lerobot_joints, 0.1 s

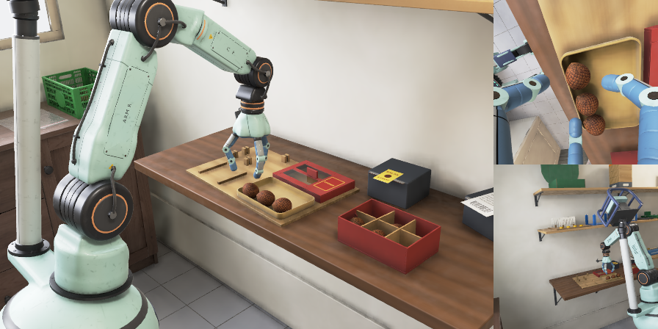R joints -5 10 104 0 60 55, 414 41 98, -10 0 -99, 65 -76 -7, 69, tips 0 -43 146, 37 21 146, -37 21 146. Torso joints 138. Base. Camera -412 -925 675, 59 70 -41, 75 -66 -5
{"j1.pos": -5.2, "j2.pos": 10.1, "j3.pos": 103.8, "j4.pos": -0.3, "j5.pos": 60.3, "j6.pos": 54.6, "grip.pos": 49, "thumb_x.pos": 0.0, "thumb_y.pos": -42.6, "thumb_z.pos": 146.0, "index_x.pos": 36.7, "index_y.pos": 21.4, "index_z.pos": 146.3, "middle_x.pos": -37.0, "middle_y.pos": 21.1, "middle_z.pos": 146.3, "t1.pos": 138.1, "forward.pos": 0.0, "left.pos": 0.0, "turn_left.pos": 0.0}

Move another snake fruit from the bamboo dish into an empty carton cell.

{"j1.pos": -5.3, "j2.pos": 12.0, "j3.pos": 104.4, "j4.pos": 0.5, "j5.pos": 58.7, "j6.pos": 54.1, "grip.pos": 49, "thumb_x.pos": 0.0, "thumb_y.pos": -42.5, "thumb_z.pos": 146.0, "index_x.pos": 37.2, "index_y.pos": 20.9, "index_z.pos": 146.1, "middle_x.pos": -37.7, "middle_y.pos": 20.6, "middle_z.pos": 146.2, "t1.pos": 138.1, "forward.pos": 0.1, "left.pos": 0.0, "turn_left.pos": 0.0}
